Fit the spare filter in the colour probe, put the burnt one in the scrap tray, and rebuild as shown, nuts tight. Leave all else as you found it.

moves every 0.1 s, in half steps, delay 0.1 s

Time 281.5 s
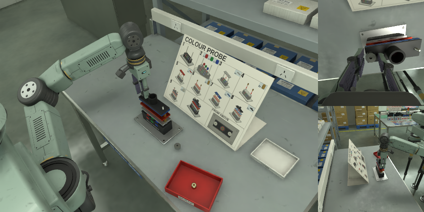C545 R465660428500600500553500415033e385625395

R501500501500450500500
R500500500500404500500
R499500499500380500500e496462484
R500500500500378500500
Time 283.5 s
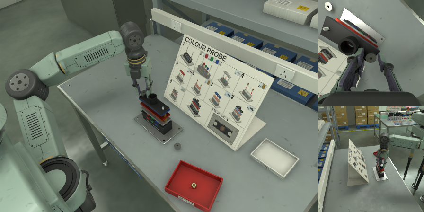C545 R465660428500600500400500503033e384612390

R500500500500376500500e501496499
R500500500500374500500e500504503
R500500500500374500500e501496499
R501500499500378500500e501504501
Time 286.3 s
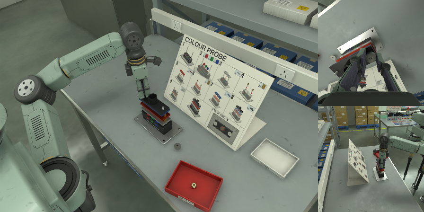C545 R465660428500600500502500600023e385622394

R499500499499626501500e500498500
R499500499500624500500e501500501
R499500499500624500500e500500500
R499500499500626500500
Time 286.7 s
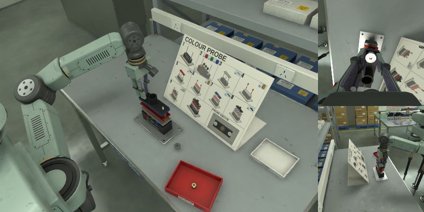C545 R465660428500600500579500562023e384621394

R499500499499626501500e500494497
R500500500499624501500
R500500500500626500500e500492497
R500500500500626500500e500498500
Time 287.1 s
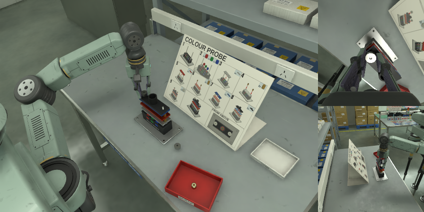C545 R465660428500600500597500477023e385622394

R500500500500624500500
R500500500500616500500
R500500500500578500500
hold
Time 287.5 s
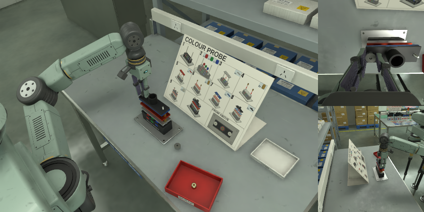C545 R465660428500600500555500416023e385625395

hold
hold
R500500500500500500510
hold
hold
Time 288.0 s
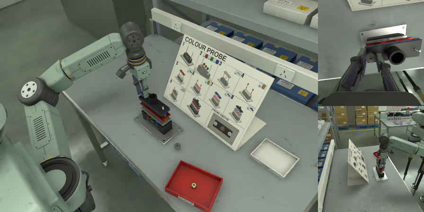C545 R465660428500600500553500415025e385625395

hold
hold
hold
R500500500500474500500
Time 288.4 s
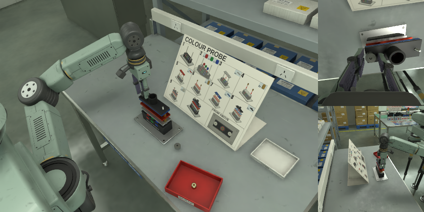C545 R465660428500600500553500415033e385625395

R500500500500426500500
R500500500500388500500e494466486
R500500500500376500500
R500498500500376500500
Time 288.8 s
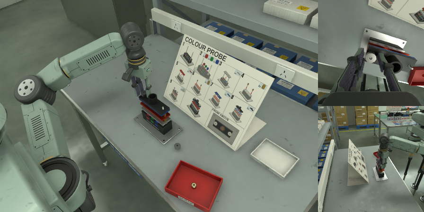C545 R465660428500600500594500465033e384620393

R499500501500374500500
R499500501500376500500
R500500500500376500500e500476489
R500498500500376500500e500484492
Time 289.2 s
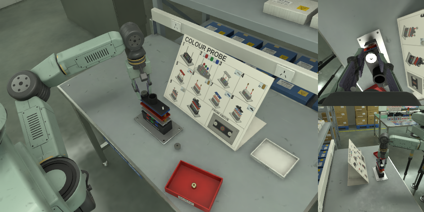C545 R465660428500600500585500552033e384613390

R500500500500376500500e499500499
R500500500500374500500e499498499
R501500499500376500500e499504501
R500498500501374501500e500498500
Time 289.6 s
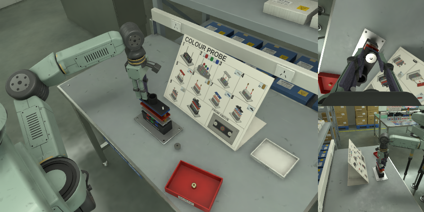C545 R465660428500600500513500599033e384612390

R500500500501376501500e499504501
R500500500500378500500e500496497
R500502500500378500500e500502500
R500500500500376500500e499498499
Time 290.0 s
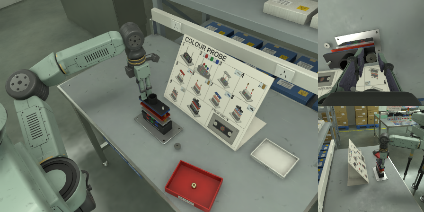C545 R465660428500600500432500573033e384612390

R500500500500374500500e499504501
R500500500500376500500e499498499
R500500500500374500500e500500500
R500500500501374501500e499498499
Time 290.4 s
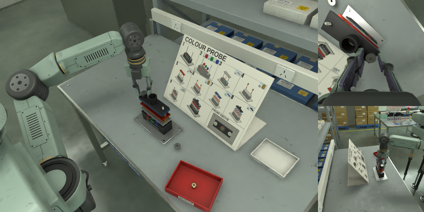C545 R465660428500600500400500492033e384612390

R500500500500374500500e499510504
R500500500500374500500e500500500
R500500500500378500500e501498499
R500500500500374500500e501492496
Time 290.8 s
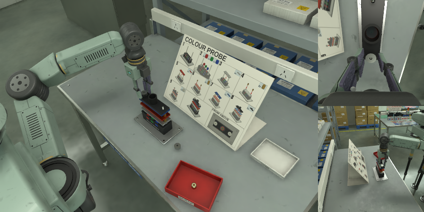C545 R465660428500600500443500418033e384612390

R500500500500374500500e500492497
R500500500500402500487e500504503
R500500500500452500500
R500500500500486500500
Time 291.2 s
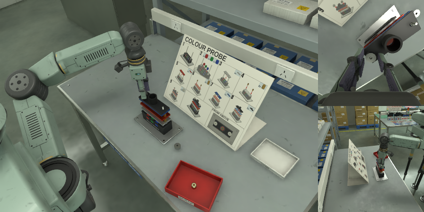C545 R465660428500600500507500400029e384613390

R500498500
hold
hold
R501500501500500500495
hold
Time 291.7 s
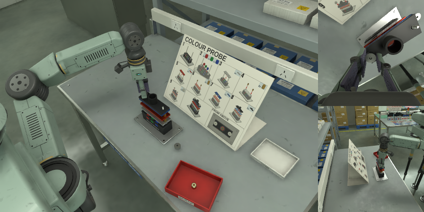C545 R465660428500600500507500400024e384613390

R501500501500528500500
R500500500500574500500
R500500500500610500500e500538517
R501500501500624500500
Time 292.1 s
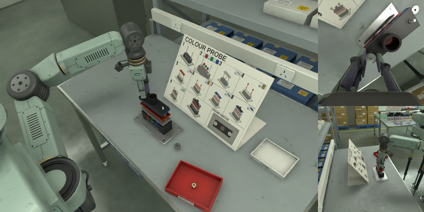C545 R465660428500600500485500401023e384614391

R501500501500624500500
R501500501499624499500e501516507
R500500500499626499500e500508503
R501500499500624500500e500500500
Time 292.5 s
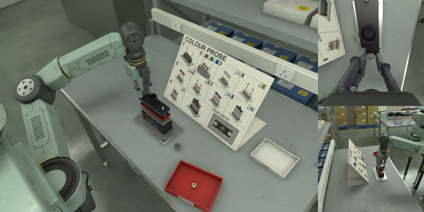C545 R465660428500600500409500459023e384621394

R501500499500626500500e500498500
R501500499500624500500
R501500499500626500500e500500500
R501500499500624500500e499500499
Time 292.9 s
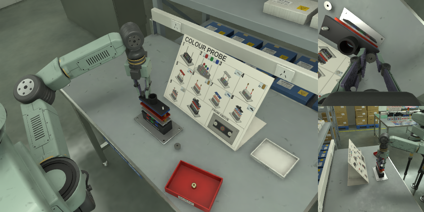C545 R465660428500600500411500545023e384622394

R501500499500626500500e500494497
R501500499499624501500e503496500
R500500497499624501500e501502501
R500500497499626501500e500498500
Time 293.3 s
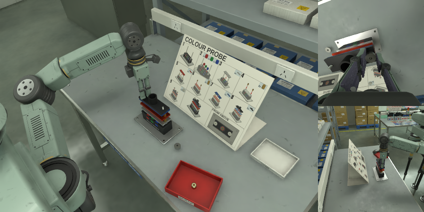C545 R465660428500600501479499598023e384621394

R500500497499626501500
R500500497499626501500e500500500
R499500499497624500500e499500499
R499500499499626501500e499498499
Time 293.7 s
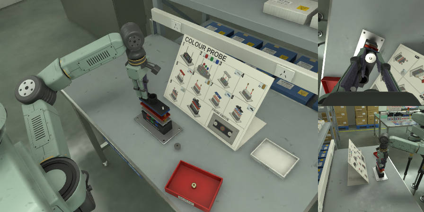C545 R465661428500600501563500578023e384621394

R499500499499626501500e501494499
R499500499500624500500
R499500499499626501500e500494497
R499500499499626501500
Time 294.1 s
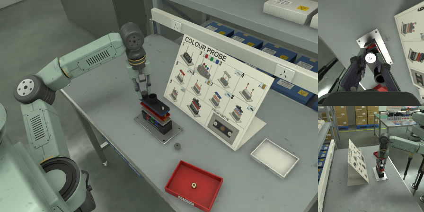C545 R465661428500600500600500499023e384622394

R500500500500624500500
R500500500500626500500e502528510
R499500501500598500500
R499500501500550500500
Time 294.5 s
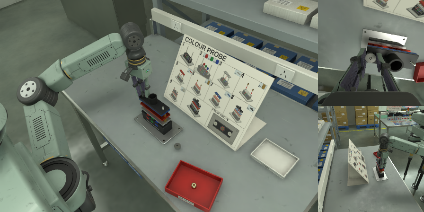C545 R465661428500600500563500422023e385625396

R500500500500514500500
R500500500500502500500
hold
R499500501500500500510
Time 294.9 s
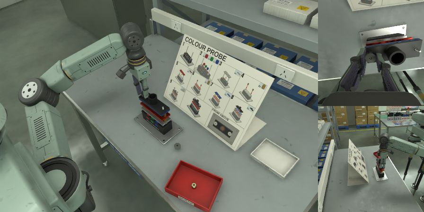C545 R465661428500600500553500415023e385626396

hold
hold
hold
R501500499500476500500
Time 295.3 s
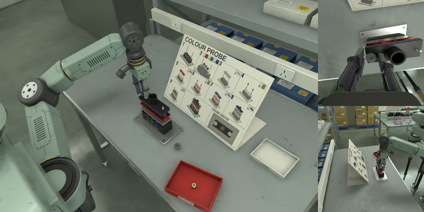C545 R465661428500600500553500415033e385626396

R501500499500436500500
R500498500500404500500
R500498500500392500500
R500500500500394500500
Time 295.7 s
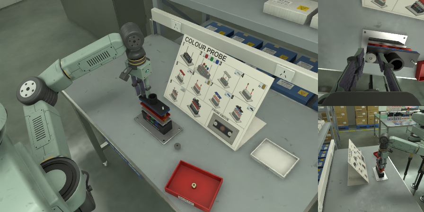C545 R465660428500600500581500442033e385623395

R500500500500392500500
R500500500500392500500
R500500500500394500500
R500500500500392500500e498460482
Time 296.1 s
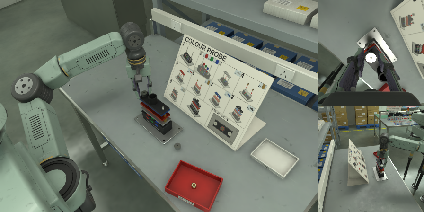C545 R465660428500600500597500524033e384616392

R500500500500392500500e498482490
R500498500501390499500e499494496
R500500500501392499500e497502500
R500500500500394500500e500500500
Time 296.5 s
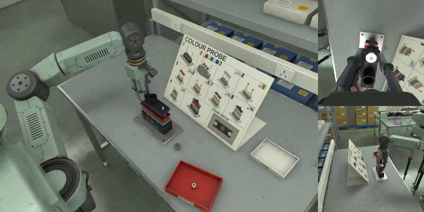C545 R465660428500600500552500586033e384613390

R500500500500394500500e501494499
R500500500500394500500e500504503
R500498500500392500500
R500502500500392500500e500506503
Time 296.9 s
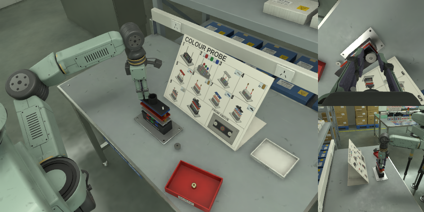C545 R465660428500600500478500598033e384613390

R500500500500392500500e500502500
R500502500500390500500e500502500
R500498500500392500500e500500500
R500498500500392500500
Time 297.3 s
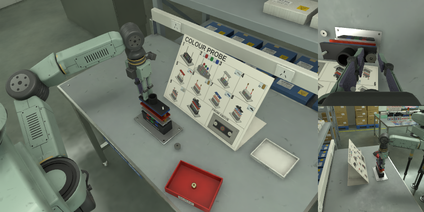C545 R465661428500600500416500554033e384613390

R500500500500394500500e499504501
R500500500500392500500
R500502500500394500500e500508503
R500500500500390500500e500500500
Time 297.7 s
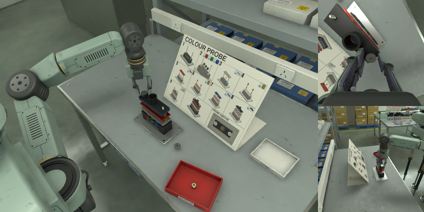C545 R465660428500600500402500480033e384612390

R500502500500392500500e500502500
R500500500500416500500e497508503
R500500500500458500500
R500500500500488500500
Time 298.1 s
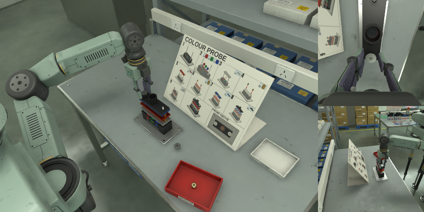C545 R465661428500600500435500424033e384614391

R500500500
R500500500500500500478
hold
hold
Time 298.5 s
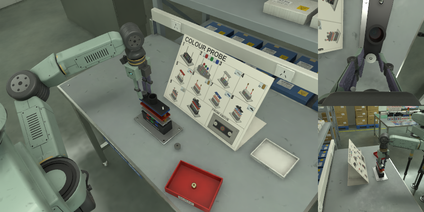C545 R465661428500600500436500423032e384614391

hold
hold
hold
hold
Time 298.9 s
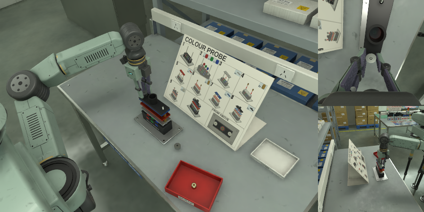C545 R465661428500600500436500423023e384614391

hold
R500500500500524500500
R500500500500564500500
R500500500500596500500
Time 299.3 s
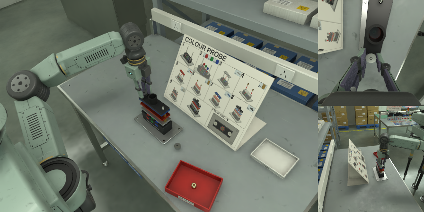C545 R465661428500600500428500431023e384616391

R500500500500606500500
R500500500500610500500
R500500500500608500500
R500500500500610500500e503504503
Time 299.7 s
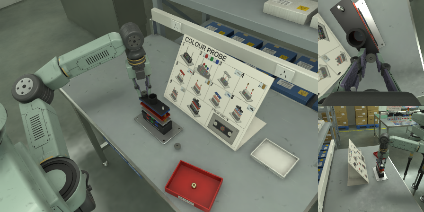C545 R465661428500600500400500500023e384622394

R500500500500606500500
R500500500500606500500e500494497
R500500500500608500500e503496500
R500500500500608500500
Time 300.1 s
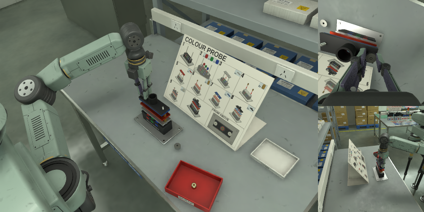C545 R465661428500600500421500562023e384621394

R500500500500608500500e500500500
R500500500500610500500e501494499
R500500500500608500500
R500500500500606500500e500498500
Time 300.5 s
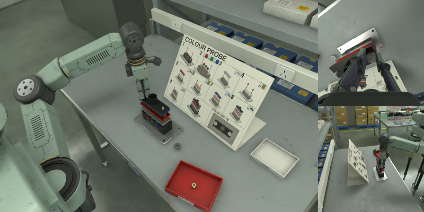C545 R465661428500600500498500600023e384622394

R500500500500608500500
R500500500500610500500e501496499
R500498500500610500500e500492497
R500498500500594500500
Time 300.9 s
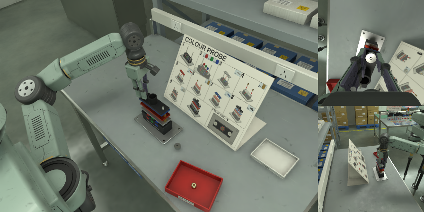C545 R465661428500600500560500580023e384622394

R500498500500566500500
R500498500500546500500
R500500500500498500500
hold
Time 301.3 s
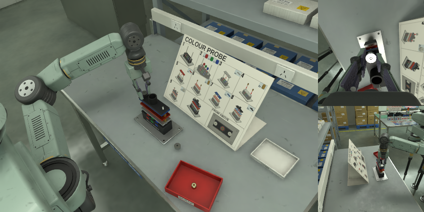C545 R465661428500600500592500538023e384623394

hold
hold
hold
R500500500500498500515
hold
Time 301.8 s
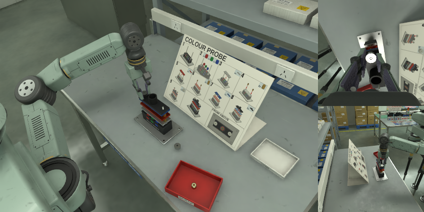C545 R465661428500600500589500546023e384622394

hold
hold
hold
hold
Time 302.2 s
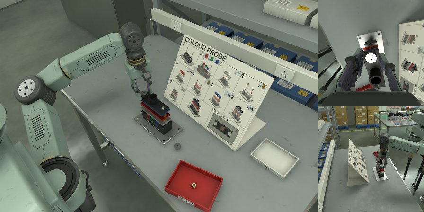C545 R465661428500600500588500547038e384622394

R503472494500498500500
R510446484500496500500
R528438460500494500500
R545450437500492500500
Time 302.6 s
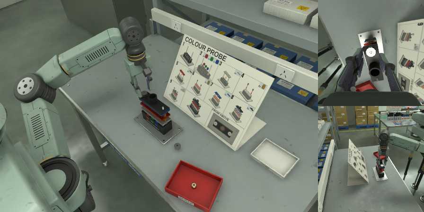C545 R468652424500600500587500549038e387617394

R556472420500490500500
R561492412500490500500
R561514412500490500500
R559528417500490500500
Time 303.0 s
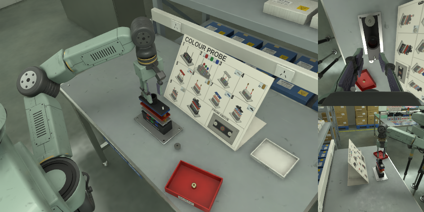C545 R480650407500600501583500555038e394612394

R556546420499490499500
R552560427499490499500
R545576437499490499500e533508512
R535586450499490499500e530532521
